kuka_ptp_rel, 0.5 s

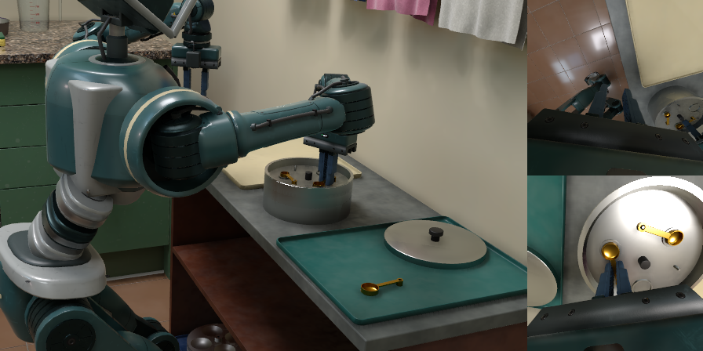R joints 100 12 -103 75 -78 82 40, 513 -21 844, 0 0 -100, -37 93 0, 7. L joints 98 71 -70 123 -72 111 -72, 340 296 970, 1 0 -100, 79 -61 1, 27. Torso joints 266. Base. Camera -472 -1311 1441, 50 79 -35, 85 -52 6

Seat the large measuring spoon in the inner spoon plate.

R: PTP_REL {A1 0.67, A2 0.52, A3 0.31, A4 0.55, A5 0.40, A6 0.63, A7 0.03}
R: GRIP(18.8)
L: PTP_REL {A1 0.01, A2 0.02, A3 0.01, A4 0.05, A5 0.01, A6 -0.01, A7 0.03}
